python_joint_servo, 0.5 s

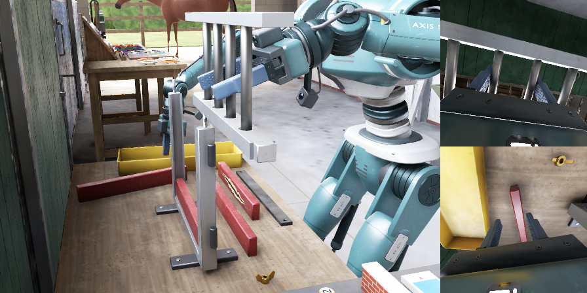R joints 72 55 -98 86 77 -60 20, 502 -333 93, 13 1 -99, -25 97 -2, 53. L joints 91 89 -85 115 50 -35 45, 548 428 444, 94 -1 -34, 2 100 1, 79. Torso joints 406. Base. Camera 705 1036 552, -25 -92 -30, -96 27 -1
right.servo_j([1.265, 0.959, -1.714, 1.499, 1.344, -1.051, 0.356])
right.gripper.move(0.053)
left.servo_j([1.594, 1.560, -1.480, 1.999, 0.875, -0.617, 0.785])
left.gripper.move(0.079)
torso.move(0.406)
base.move(0.000, 0.000, 0.000)

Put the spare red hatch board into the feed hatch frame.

right.servo_j([1.265, 0.669, -1.681, 1.051, 1.443, -0.993, 0.196])
left.servo_j([1.598, 1.563, -1.475, 2.004, 0.879, -0.624, 0.783])
left.gripper.move(0.040)
